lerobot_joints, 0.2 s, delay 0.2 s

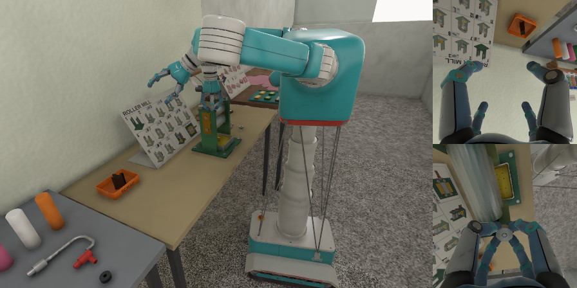R joints 100 16 -85 82 -81 79 157, 412 51 245, 1 0 -100, -29 96 0, 21, tips 0 -18 122, 17 0 122, 0 17 122, -18 0 122. L joints 97 67 -85 121 -128 75 -135, 546 237 381, 77 10 -63, -53 66 -54, 96, tips 0 55 123, 55 0 123, 0 -55 123, -55 0 123. Torso joints 491. Base. Camera 152 1015 619, 22 -84 -49, -97 -22 -6
{"right_j1.pos": 99.6, "right_j2.pos": 16.4, "right_j3.pos": -85.2, "right_j4.pos": 82.2, "right_j5.pos": -80.6, "right_j6.pos": 78.8, "right_j7.pos": 157.0, "right_grip.pos": 17, "right_thumb_x.pos": 0.0, "right_thumb_y.pos": -17.6, "right_thumb_z.pos": 121.8, "right_index_x.pos": 16.9, "right_index_y.pos": 0.0, "right_index_z.pos": 121.7, "right_middle_x.pos": 0.0, "right_middle_y.pos": 17.2, "right_middle_z.pos": 121.8, "right_ring_x.pos": -17.9, "right_ring_y.pos": 0.0, "right_ring_z.pos": 122.2, "left_j1.pos": 96.9, "left_j2.pos": 67.2, "left_j3.pos": -85.2, "left_j4.pos": 121.3, "left_j5.pos": -128.4, "left_j6.pos": 75.1, "left_j7.pos": -134.5, "left_grip.pos": 76, "left_thumb_x.pos": 0.0, "left_thumb_y.pos": 54.7, "left_thumb_z.pos": 123.3, "left_index_x.pos": 55.1, "left_index_y.pos": 0.0, "left_index_z.pos": 123.0, "left_middle_x.pos": 0.0, "left_middle_y.pos": -55.0, "left_middle_z.pos": 123.5, "left_ring_x.pos": -54.7, "left_ring_y.pos": 0.0, "left_ring_z.pos": 123.3, "t1.pos": 491.1, "forward.pos": 0.0, "left.pos": 0.0, "turn_left.pos": 0.0}

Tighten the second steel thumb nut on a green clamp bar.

{"right_j1.pos": 99.7, "right_j2.pos": 16.4, "right_j3.pos": -85.2, "right_j4.pos": 82.1, "right_j5.pos": -80.2, "right_j6.pos": 78.7, "right_j7.pos": 160.9, "right_grip.pos": 22, "right_thumb_x.pos": 0.0, "right_thumb_y.pos": -21.4, "right_thumb_z.pos": 122.1, "right_index_x.pos": 20.5, "right_index_y.pos": 0.0, "right_index_z.pos": 121.9, "right_middle_x.pos": 0.0, "right_middle_y.pos": 21.5, "right_middle_z.pos": 122.1, "right_ring_x.pos": -20.4, "right_ring_y.pos": 0.0, "right_ring_z.pos": 122.4, "left_j1.pos": 96.9, "left_j2.pos": 67.2, "left_j3.pos": -85.2, "left_j4.pos": 121.3, "left_j5.pos": -128.4, "left_j6.pos": 75.2, "left_j7.pos": -134.5, "left_grip.pos": 77, "left_thumb_x.pos": 0.0, "left_thumb_y.pos": 55.4, "left_thumb_z.pos": 123.3, "left_index_x.pos": 55.4, "left_index_y.pos": 0.0, "left_index_z.pos": 123.1, "left_middle_x.pos": 0.0, "left_middle_y.pos": -54.9, "left_middle_z.pos": 123.5, "left_ring_x.pos": -55.8, "left_ring_y.pos": 0.0, "left_ring_z.pos": 123.1, "t1.pos": 491.1, "forward.pos": 0.0, "left.pos": 0.0, "turn_left.pos": 0.0}
